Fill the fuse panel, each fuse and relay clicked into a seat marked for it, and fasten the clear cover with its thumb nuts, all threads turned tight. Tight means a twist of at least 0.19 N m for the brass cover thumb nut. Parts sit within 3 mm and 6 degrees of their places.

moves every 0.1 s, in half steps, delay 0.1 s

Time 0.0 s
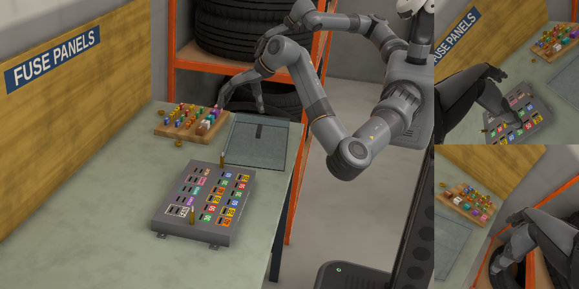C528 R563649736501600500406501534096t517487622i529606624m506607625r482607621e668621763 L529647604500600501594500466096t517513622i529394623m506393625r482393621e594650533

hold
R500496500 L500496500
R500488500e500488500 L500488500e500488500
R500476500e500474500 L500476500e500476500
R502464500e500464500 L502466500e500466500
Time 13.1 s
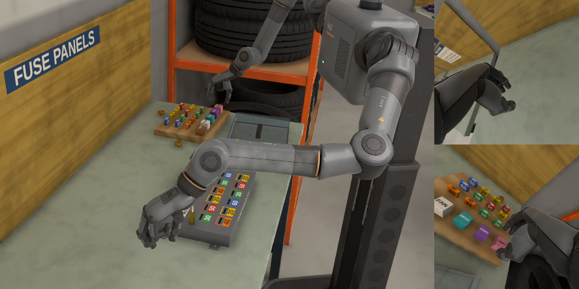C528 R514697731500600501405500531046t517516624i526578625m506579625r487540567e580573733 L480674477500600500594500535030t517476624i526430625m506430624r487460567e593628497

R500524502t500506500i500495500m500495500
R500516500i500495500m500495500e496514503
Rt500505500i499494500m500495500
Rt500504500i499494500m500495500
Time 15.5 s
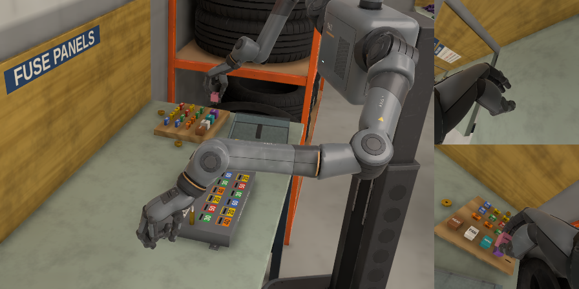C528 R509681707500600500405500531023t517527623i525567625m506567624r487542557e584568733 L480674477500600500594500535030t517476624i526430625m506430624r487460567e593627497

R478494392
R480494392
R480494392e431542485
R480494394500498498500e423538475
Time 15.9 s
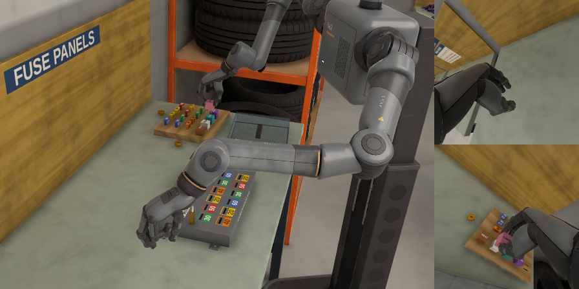C528 R504680683501600500405500530023t517527623i525567625m506567624r487542557e572576732 L480674477500600500594500535030t517476624i526430625m506430624r487460567e593627497

R482494394
R484494393
R484494395
R484494393
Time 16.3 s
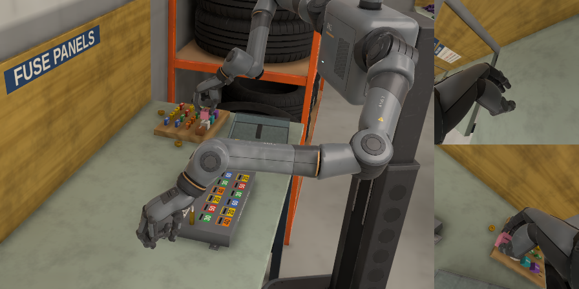C528 R500679659502600500404501529023t517527623i525567625m506567624r487542557e555586725 L480674477500600500594500535030t517476624i526430625m506430624r487460567e593628497

R484494393e424532436
R486494393498498500500
R486494393
R488494393
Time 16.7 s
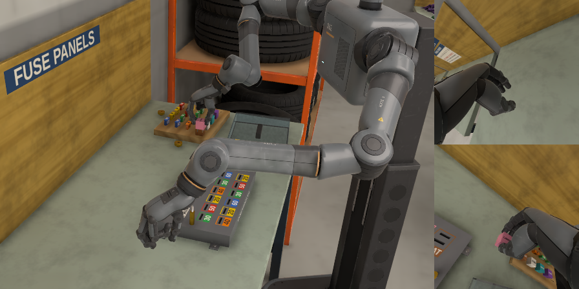C528 R498678638501600500404501529023t517527623i525567625m506567624r487542557e539594711 L480674477500600500594500535030t517476624i526430625m506430624r487460567e593628497

R486492393e449526413
R486492393e454516408
R486498395e462516405
R488516403500498500500
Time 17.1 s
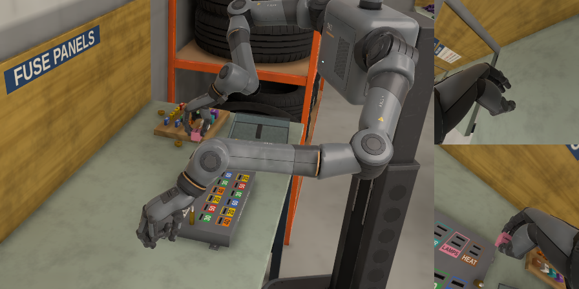C528 R495676611502600500404502528023t517527623i525567625m506567624r487542557e528600691 L480674477500600500594500535030t517476624i526430625m506430624r487460567e593627497

R490536417
R495554448498498500500
R499560480
R500548498498500500500e504520487
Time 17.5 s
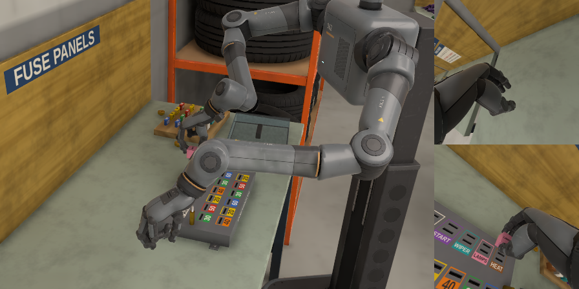C528 R493684593502600500404502527023t517527623i525567625m506567624r487542557e524607674 L480674476500600500594500535030t517476624i526430625m506430624r487460567e593628497

R500530502
R500514502
R500504502
hold
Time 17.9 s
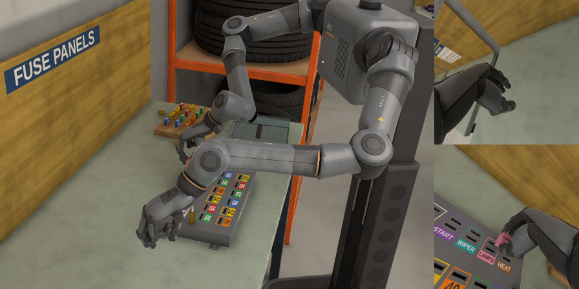C528 R493691593502600499404502527023t517527623i525567625m506567624r487542557e525610672 L480674477500600500594500535030t517476624i526430625m506430624r487460567e593628497

hold
hold
R501510496
R505522491
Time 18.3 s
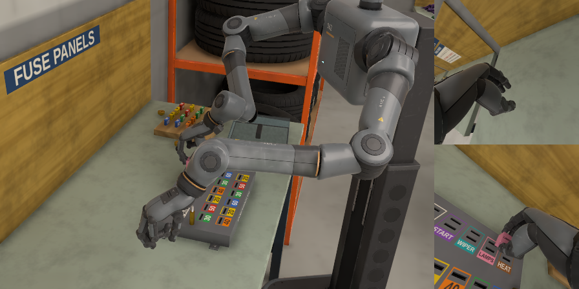C528 R493691593502600499404502527023t517527623i525567625m506567624r487542557e525610672 L480674477500600500594500535030t517476624i526430625m506430624r487460567e593628497

R506528489
R506528489
R505528493498502500500
R502526498
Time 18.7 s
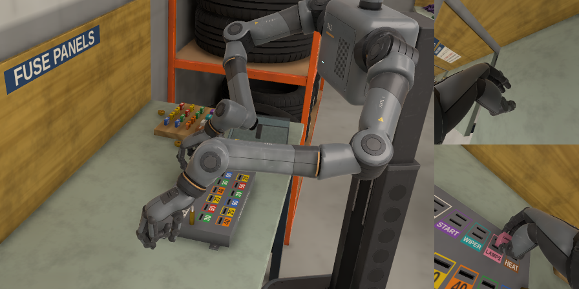C528 R494697591502600499404502527023t517527623i525567625m506567624r487542557e526614669 L480674477500600500594500535030t517476624i526430625m506430624r487460567e593628497

R500528502500500500500
R500532502e503508491
R501536504t508541481r500501499
R500534502t506541481i498477491
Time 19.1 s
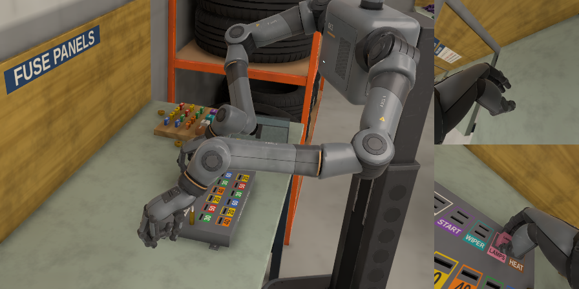C528 R494700590501600499404501528023t516527623i525566625m506567624r487542557e527616667 L481674477500600500594500535030t517476624i526430625m506430624r487460567e593628497

R500534502
R500532502
R500520502
R500506502
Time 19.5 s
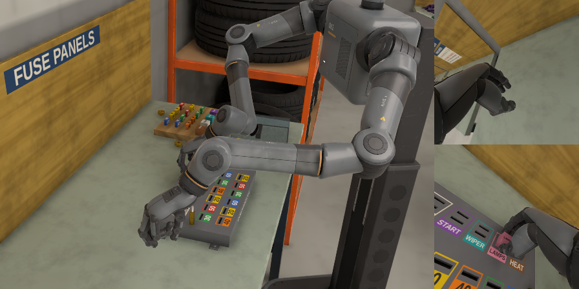C528 R494701590501600498404501528023t516526623i525566625m506566624r486543556e527616667 L481674477500600500594500535030t517476624i526430625m506430624r487460567e593628497

R500504502
hold
hold
hold
